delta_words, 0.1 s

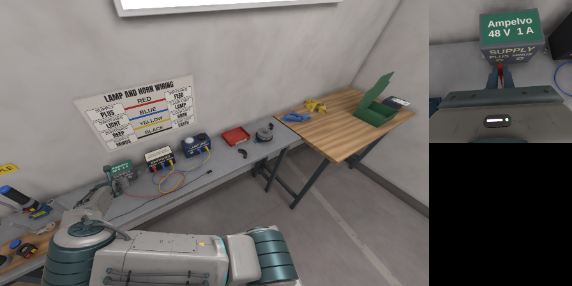R -478 730 443, -31 75 59, 88 -1 48, 11. Camera 781, 0 70 71, 100 0 0

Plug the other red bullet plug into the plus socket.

R left 4 away 7 tipaway 0 close 11
